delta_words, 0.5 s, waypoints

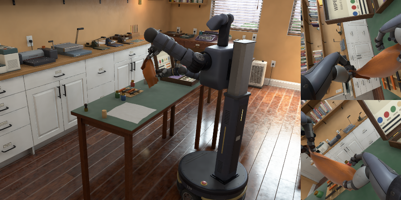R 54 603 2094, -89 29 -35, -36 4 93, 60, tips 15 9 125, 24 85 126, 6 84 126, -10 40 66, -22 39 60. L -3 463 2078, -75 64 -14, 17 -1 -98, 0, tips 16 -37 125, 24 -48 125, 6 -46 125, -10 -43 56, -22 -42 51. Base. Camera 1510, 1 37 93, 100 -3 0

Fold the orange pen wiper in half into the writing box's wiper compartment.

R left 2 down 1 tipaway 0 close 15t500508499i500493500m500494500r500500499l500500499 Lt503469486i495514493m498514492r500500500l501501500 B500500500
